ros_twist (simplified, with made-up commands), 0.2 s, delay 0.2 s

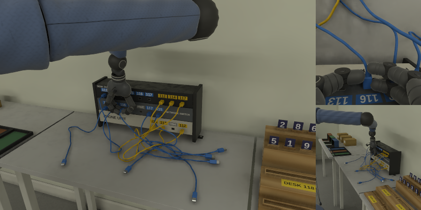R 817 -161 114, 18 12 -98, 8 99 14, 5, tips 0 -17 158, 15 6 161, -15 14 161. Base. Camera -197 -680 624, 87 29 -39, 30 -95 -4

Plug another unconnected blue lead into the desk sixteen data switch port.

twist: {linear: {x: -0.009, y: 0.004, z: 0.004}, angular: {x: 0.00, y: 0.00, z: 0.00}}
gripper: {position: 0.000}
thumb: {thumb_x: 0.000, thumb_y: 0.000, thumb_z: 0.000}
index: {index_x: 0.000, index_y: 0.000, index_z: 0.000}
middle: {middle_x: 0.000, middle_y: 0.000, middle_z: 0.000}
cmd_vel: {linear: {x: 0.000, y: 0.000}, angular: {z: 0.00}}
